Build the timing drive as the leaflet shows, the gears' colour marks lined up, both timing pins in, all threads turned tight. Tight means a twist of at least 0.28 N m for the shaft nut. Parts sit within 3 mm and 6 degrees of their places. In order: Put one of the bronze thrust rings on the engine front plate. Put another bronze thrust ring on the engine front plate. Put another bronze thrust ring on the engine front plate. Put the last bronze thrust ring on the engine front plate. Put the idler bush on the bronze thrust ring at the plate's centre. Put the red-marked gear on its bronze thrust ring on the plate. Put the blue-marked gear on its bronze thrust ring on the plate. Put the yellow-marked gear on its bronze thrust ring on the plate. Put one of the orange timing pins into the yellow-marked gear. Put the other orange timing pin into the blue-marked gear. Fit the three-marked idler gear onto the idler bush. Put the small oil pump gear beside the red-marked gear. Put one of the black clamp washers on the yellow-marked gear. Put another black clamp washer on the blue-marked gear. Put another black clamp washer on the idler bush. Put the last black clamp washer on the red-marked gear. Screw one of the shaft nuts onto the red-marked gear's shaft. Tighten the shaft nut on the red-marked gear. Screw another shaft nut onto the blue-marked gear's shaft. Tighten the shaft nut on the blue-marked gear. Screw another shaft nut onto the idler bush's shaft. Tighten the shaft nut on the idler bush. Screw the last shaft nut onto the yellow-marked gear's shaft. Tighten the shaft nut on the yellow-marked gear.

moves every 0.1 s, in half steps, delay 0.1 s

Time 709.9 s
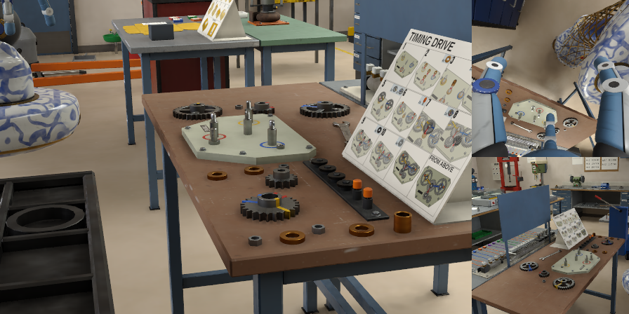C517 R391537604500600499476501597142t500418647i571541647m429541647e322474648

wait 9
R502502499
R513508500500506500500t500506500i495497500m505497500
R527520499500512500500t500512500i490494500m510494500
R552536497500516500500t500511500i490494500m510494500
R570550494500518500500t500509499i491495499m509495499
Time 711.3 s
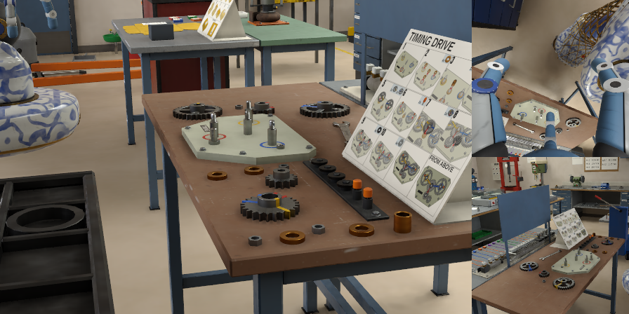C517 R394539604500600500480500598134t500425647i565537647m435537647e325473648

R591564493500520500500t500506500i491495500m509495500
R602572494500522500500t500505500i490495500m510495500
R608574494499524498500t500506500i490494500m510494500e602498453
R608574494497526497500t500507500i490494500m510494500e583520428
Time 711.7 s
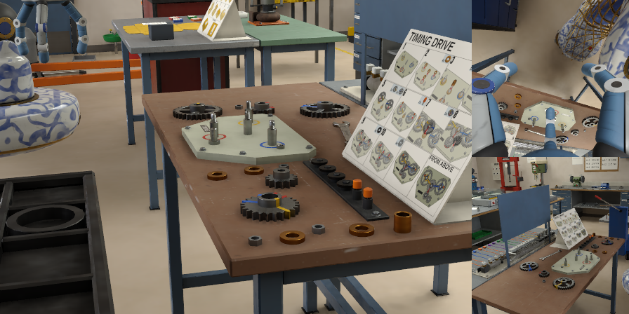C517 R411552603499600501494499600109t500435647i553531647m447531647e345468644

R607578492497526497500t500508500i490494500m510494500e578536415
R610580493497526499500t500508500i490494498m510494498e585546415
R610580493497528499500t500508500i490494494m510494494e592552425
R611580495497528497500t500508500i490494490m510494490e594558437
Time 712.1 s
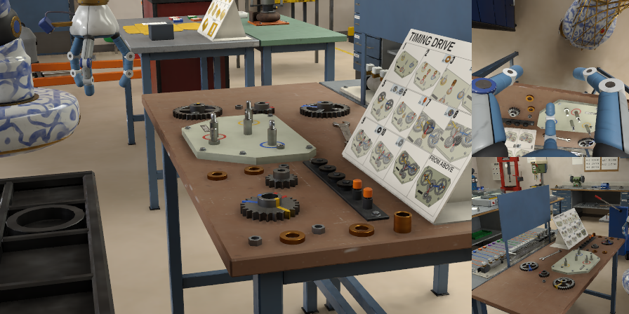C517 R433568601499600501513499599083t500445647i541523646m459523646e363475626

R611582495497528497500t500508500i495497494m505497494e598564448
R611580495497528499500t500511494i497498495m503498495e598574453
R608580494497528499500t500512490e593584457
R606580494499526496500t500507497i496498498m504498498e586594461
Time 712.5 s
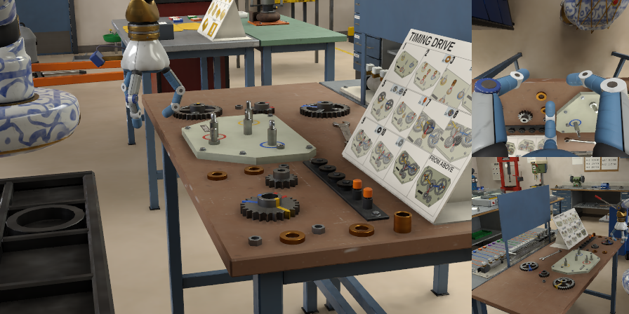C517 R456585600499600501533500594061t500456645i531518638m469518638e384489614

R596572496499524496500t500506502i491495496m509495496e577592473
R585564495497524499500t500499500i501501500m499501500e569588484
R569552497497522499500t500502496i502501501m498501501e557572495
R556542497497520497500t500500495i505503502m495503502
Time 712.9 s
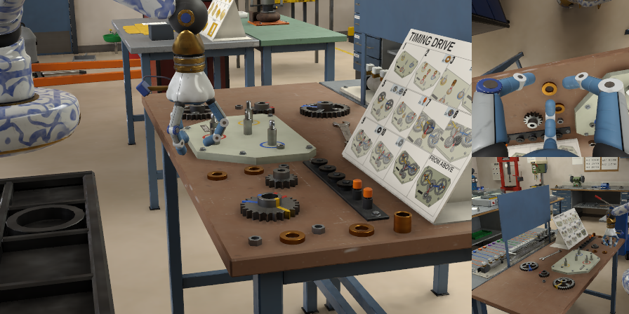C517 R476600599499600501550500587047t500465642i525515634m475515634e401508608

R537528497497518497500
R525518498499516498500t500500498
R511510500
Rt500502498i499499498m501499498
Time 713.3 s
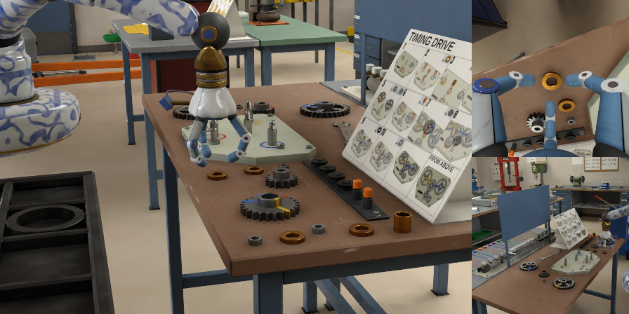C517 R485606598500600501561500579054t500465637i530517636m470517636e409517609

R500500500t500502499i498499499m502499499
Rt500501498i499499498m501499498
Rt500501500i498499500m502499500
Rt500503499i495497498m505497498
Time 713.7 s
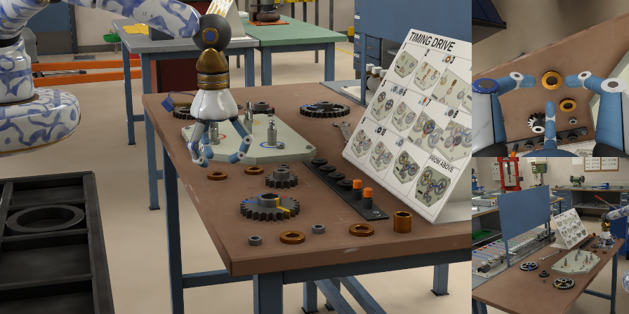C517 R486607598500600500562500579050t500467634i528516634m471516635e410517609

Rt500500499i500500499m500500499
hold
hold
R503512503
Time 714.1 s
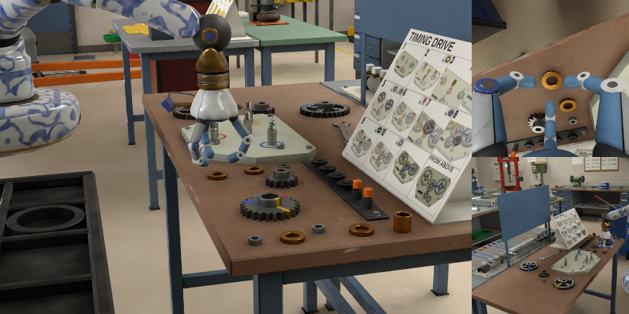C517 R486607598500600500562500579048t500468633i528516634m472516634e410517609

R504526505
R504536505
R503536503t500502499i498499499m502499499
R503530503t500504499i496498499m504498499
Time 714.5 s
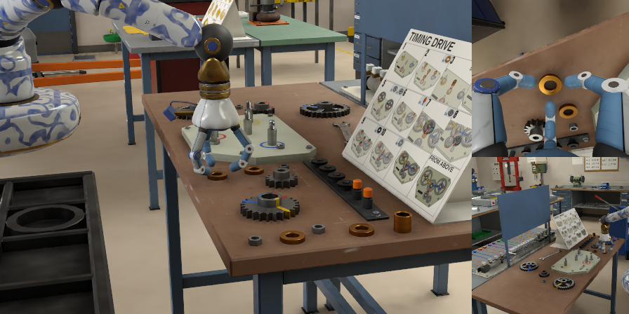C517 R486612599500600500562500579049t500467633i528516634m472516634e411520609

R501520502
R500508500498502501500t500503500i495497500m505497500
Ri496497500m504498500
R499504498i496498500m504498500
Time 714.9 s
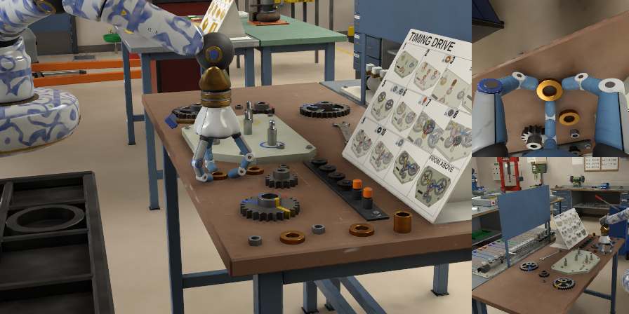C517 R487615599500600500562500578039t500471633i523514632m477513632e412522609

Rt500501500i501500500m504498500
Rt500503499i497498499m502499499
Rt500506498i494496497m505497497
Rt500508497i490494495m508495496
hold
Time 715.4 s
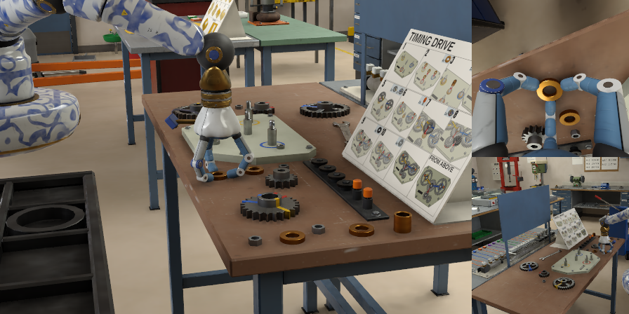C517 R487616599500600500562500578035t500473632i522513632m479512631e412522609

R498500501
R499488503i492495496
R500474506
R499460532
R497452563
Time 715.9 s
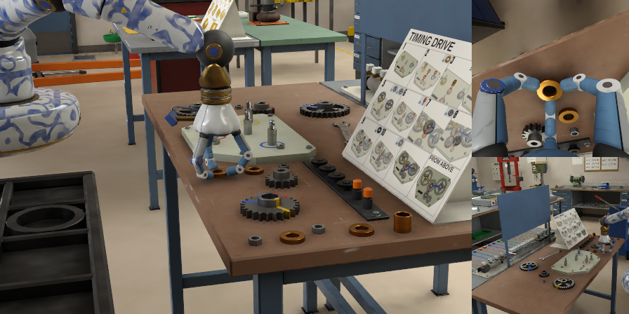C517 R487613600500600500562500578035t500473632i522513632m479512632e412521609

R497448592
R497450611
R498450621e506442542
R497450624e508444548
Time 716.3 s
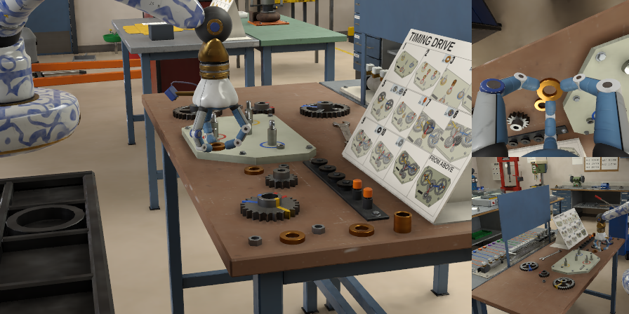C517 R486603617500600499562501578035t500473632i522513632m479512632e411510614

R497452624
R496456622
R498468613
R497482599
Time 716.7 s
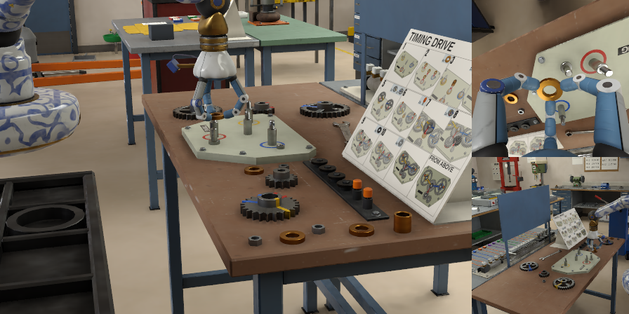C517 R485593643500600499562501578035t500473632i522513632m479512632e413499624

R498502579
R500518559
R499522539
R498514524
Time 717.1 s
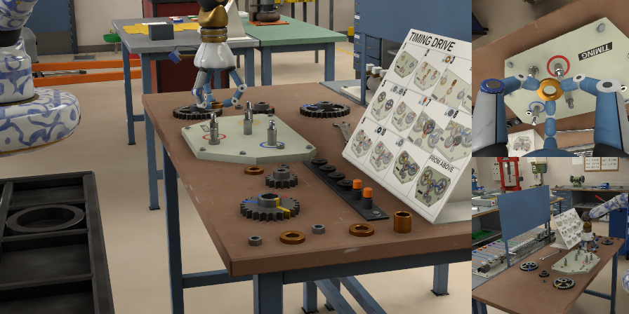C517 R485593660500600500562501578035t500473632i522513632m479512632e417498630

R500506513
hold
R500500500
hold
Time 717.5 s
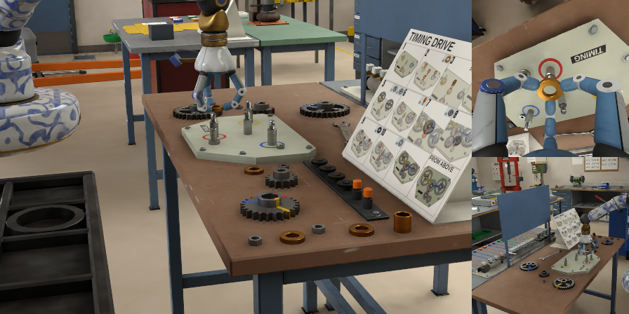C517 R485595664499600500562500578035t500473632i522513632m479512632e418499631

hold
R496504501499500498500
R494510502
R494518502
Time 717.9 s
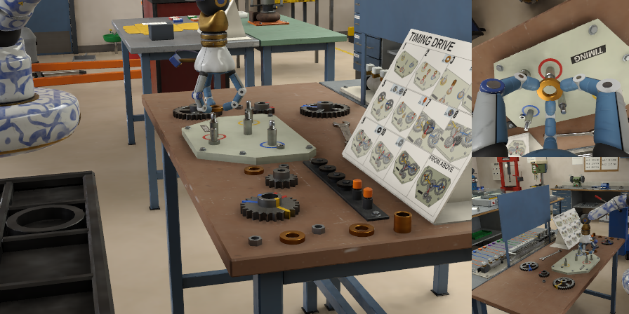C517 R484596664500600500562500578035t500473632i522513632m479512632e418499631

R496526501e508506504
R498532501
R500536500
R500538500
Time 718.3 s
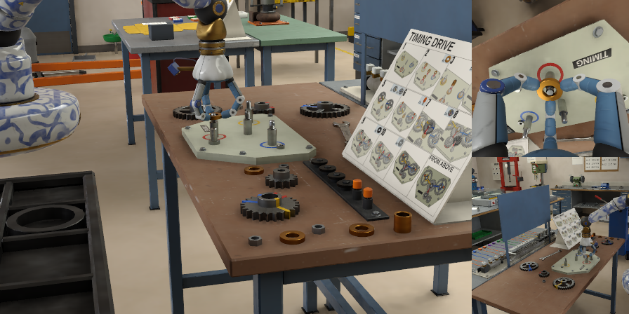C517 R484601664500600500562500578035t500473632i522513632m479512632e419500632

R500538500
R500532500
R500526500e508520493
R500518500e504520488
